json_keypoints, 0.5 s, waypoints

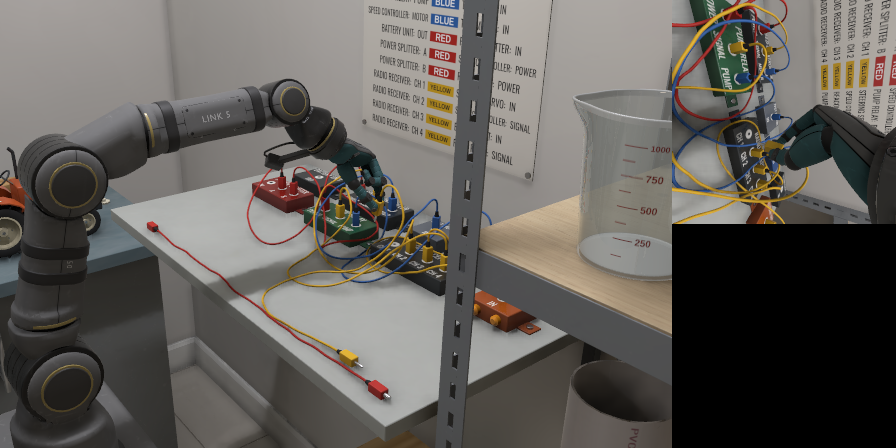R 549 -68 106, 18 -51 -84, 96 29 2, 1, tips 14 30 104, 13 49 105, 6 38 53. Base. Camera -134 -864 511, 56 73 -39, 80 -61 0
{"arm": {"points": [528.0, -6.8, 206.7, 539.2, -71.5, 105.7, 559.3, -65.4, 106.3], "thumb": [13.9, 30.1, 104.2], "index": [13.3, 49.2, 104.8], "middle": [5.6, 38.1, 52.8]}, "base": [0.0, 0.0, 0.000]}

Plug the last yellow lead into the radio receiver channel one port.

{"arm": {"points": [555.7, 10.5, 149.7, 575.1, -72.6, 64.7, 594.5, -65.6, 64.7], "thumb": [14.9, 42.1, 100.2], "index": [15.3, 38.2, 100.8], "middle": [5.5, 38.1, 52.7]}, "base": [0.0, -0.1, 0.000]}
